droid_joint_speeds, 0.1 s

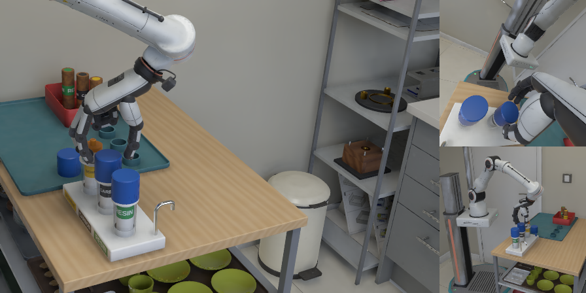R joints 31 36 81 -38 124 145, 480 -252 180, 0 -1 -100, -77 64 -1, 64, tips 16 24 176, 35 109 178, 10 110 179, -14 60 81, -31 59 73. Torso joints 556. Base. Camera -385 -1318 915, 67 58 -46, 68 -73 8

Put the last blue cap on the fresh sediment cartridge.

[-0.40, -0.28, 0.10, -0.68, 0.30, -0.98, 0.45, 0.013, 0.009, 0.000, -0.008, -0.011, 0.001, 0.000, 0.000, 0.000, 0.001, 0.003, -0.017, 0.008, -0.016, 0.001, 0.000, 0.000, 0.000, 0.00]
